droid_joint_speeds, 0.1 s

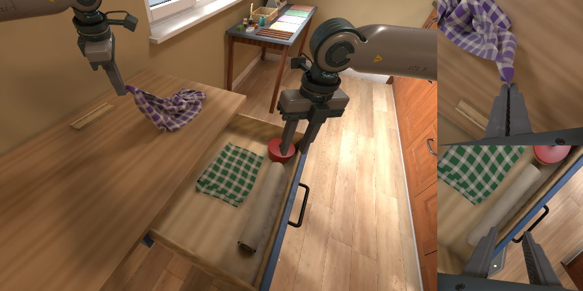R joints 102 52 -91 127 -79 92 75, 476 -239 988, 0 0 -100, 1 -100 0, 41. L joints 114 35 -105 89 -82 84 -29, 702 229 1056, 20 5 -98, -97 -15 -20, 2. Torso joints 651. Base. Head -6 46. Camera 136 -9 1377, 69 -7 -72, -10 -100 0

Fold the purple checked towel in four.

[-0.01, 0.00, 0.00, 0.00, -0.01, -0.01, 0.00, 0.68, 0.31, 0.12, -0.05, 0.31, -0.01, 0.14, 0.32, 1.00, 0.004, 0.000, 0.000, 0.00, 0.00, 0.00]
